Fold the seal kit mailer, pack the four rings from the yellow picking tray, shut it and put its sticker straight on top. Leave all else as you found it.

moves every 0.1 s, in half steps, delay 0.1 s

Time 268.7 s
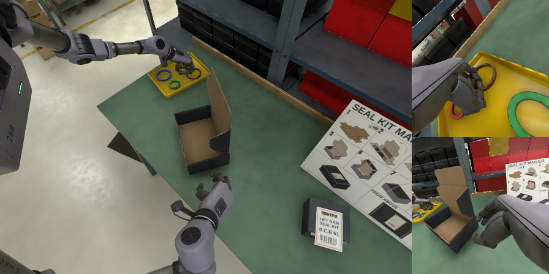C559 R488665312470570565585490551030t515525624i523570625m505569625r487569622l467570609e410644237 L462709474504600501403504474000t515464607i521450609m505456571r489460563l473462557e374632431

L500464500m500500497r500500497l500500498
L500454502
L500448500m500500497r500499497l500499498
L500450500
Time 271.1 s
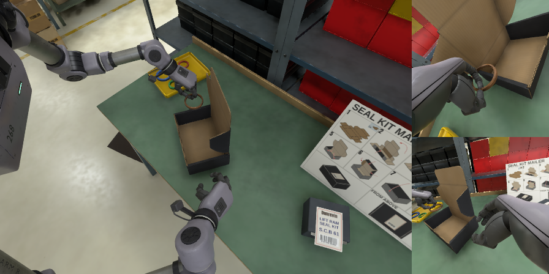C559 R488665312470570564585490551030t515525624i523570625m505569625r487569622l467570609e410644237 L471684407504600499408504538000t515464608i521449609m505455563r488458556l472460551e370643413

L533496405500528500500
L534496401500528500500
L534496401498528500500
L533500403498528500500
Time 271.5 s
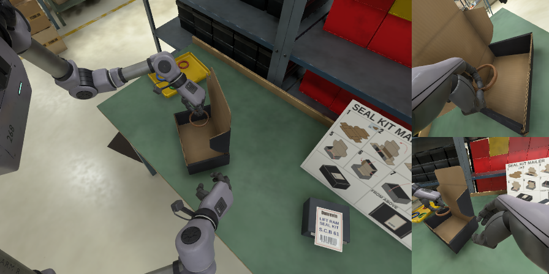C559 R488665312470570564585490551030t515525624i523570625m505569625r487569622l467570609e410644237 L478683386504600498418504556000t515464608i521449609m505455563r488458556l472460551e381648396

L531514411500526500500
L527534420500524500500
L517564450
L506584481500504500500
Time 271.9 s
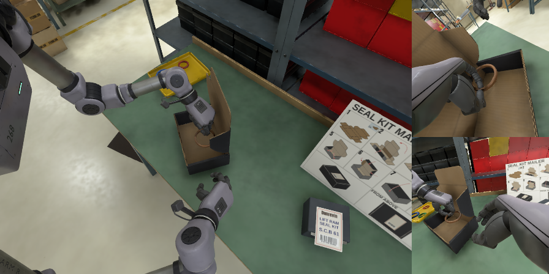C559 R488665312470570564585490551030t515525624i523570625m505569625r487569622l467570609e410644237 L484687369503600497429504570000t515464608i521449609m505455563r488458556l472460551e389649384

L498584498
L500572502
L500554502
L500538502t502495498i500505497
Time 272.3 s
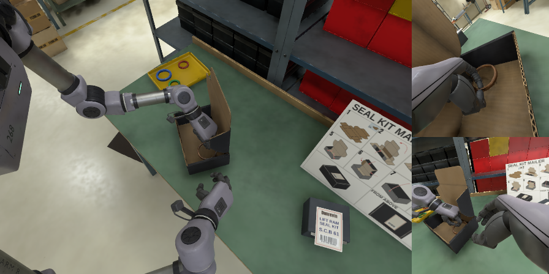C559 R488665312470570564585490551030t515525624i523570625m505569625r487569622l467570609e410644237 L484704366503600497430504571000t515464608i521449609m505455563r488458556l472460551e390648382

L500520502t501498499i500502499
Lt500501500i500499500
hold
Lt500501500i500499500
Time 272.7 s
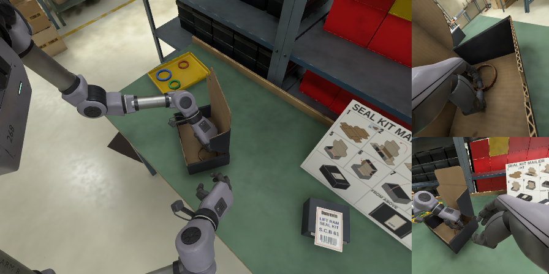C559 R488665312470570564585490551030t515525624i523570625m505569625r487569622l467570609e410644237 L484709366503600497430504571000t515465608i521449610m505455563r488458556l472460551e391648382

Lt500501500
Lt500503500i500497500
Lt500507500i501491499m500501503r500501503l500501502
Lt500509501i501488500m500500506r500502506l500501504
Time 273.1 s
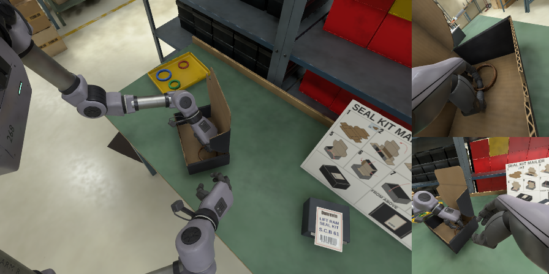C559 R488665312470570564585490551030t515525624i523570625m505569625r487569622l467570609e410644237 L484709366503600497430504571001t515467608i521446610m505455563r488458556l472460551e391648382

Lt501505500i501491500m500500506r500503507l500501504
Lm500500506r500501506l500501505
Lt500498500m500501505r500500505l500501504
L500498500m500501505l500501504
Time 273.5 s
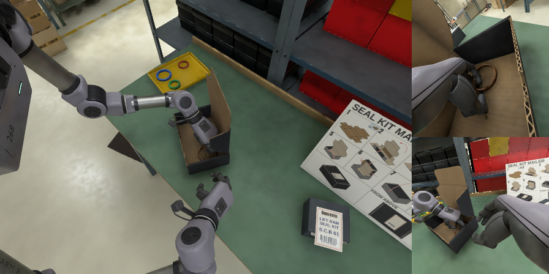C559 R488665312470570564585490551030t515525624i523570625m505569625r487569622l467570609e410644237 L484709366503600497430504571013t516473608i522436609m505456569r489460563l473461555e391648382

L500488500
L500478500t500499500
L498474500
L500466500t500502500i500498500
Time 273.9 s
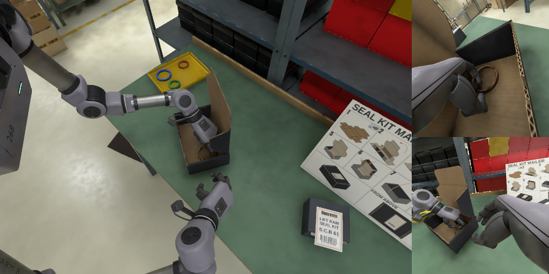C559 R488665312470570564585490551030t515525624i523570625m505569625r487569622l467570609e410644237 L484706366503600497430504571011t515472608i522436609m505457574r489460566l473462559e390648382

L500438500
L499412506
R500500500 L488414528500494502500
L474432556500486502500
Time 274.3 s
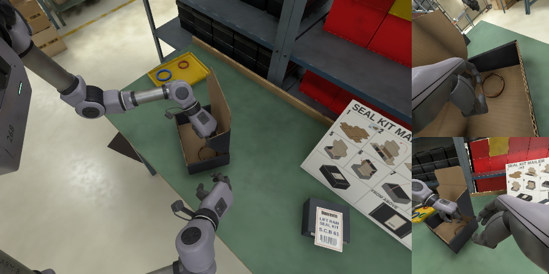C559 R488665312470570564585490551030t515525624i523570625m505569625r487569622l467570609e410644237 L484691367503600498429504571013t515473608i523434609m505457574r489460566l473462559e388649384

L461466578498480500500
L456496589498478500500
L453506596500476502500
L454506599500476502500
